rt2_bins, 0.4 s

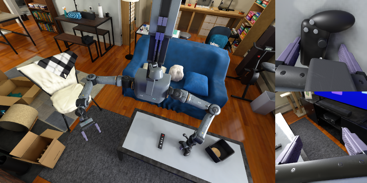R 587 -315 405, 55 78 -31, 82 -57 0, 94. L 302 499 15, 0 0 -100, 43 -90 -1, 89. Base. Camera 851 68 1310, -66 -16 -74, -29 96 5

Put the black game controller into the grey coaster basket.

0 128 128 128 128 128 128 0 128 128 132 127 128 128 40 128 128 128
